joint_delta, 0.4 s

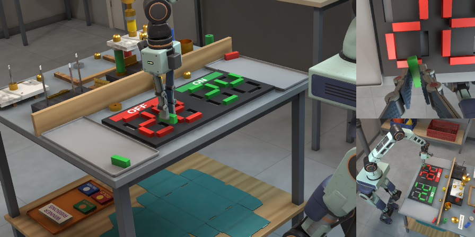R joints -37 42 12 95 -11 44 43, 400 377 85, 0 0 -100, 19 -98 0, 15. Torso joints 373. Base. Camera -705 1305 750, 68 -59 -43, -68 -72 -8

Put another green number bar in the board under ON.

R591436489626510440441493 B500500500
